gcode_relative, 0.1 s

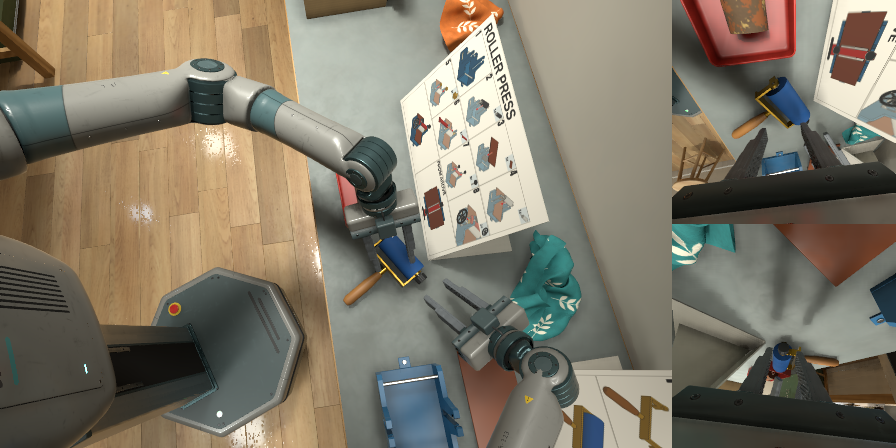R 649 -216 67, -12 70 -71, -99 -17 0, 42. L 600 -111 87, -3 -50 -87, 95 -27 12, 61. Base. Camera 458 -199 890, 9 26 -96, 87 -49 -5

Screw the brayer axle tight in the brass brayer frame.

T2 G91 G1 X-7.1 Y-1.6 Z0.2 A2.4 B-1.5 C-5.7 S65.4
